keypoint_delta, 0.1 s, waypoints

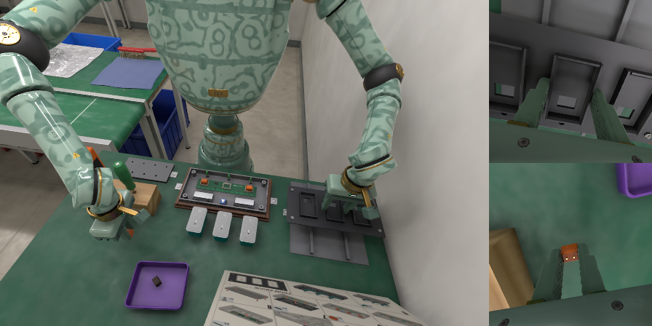R -280 587 242, -1 100 -1, -3 -1 -100, 19. L 291 554 312, 0 100 1, -99 0 15, 48. Base. Camera 636, 4 76 64, 100 -5 0

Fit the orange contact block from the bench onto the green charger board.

R513428508497501482503501519 L501499500507500500488501503 B500500500
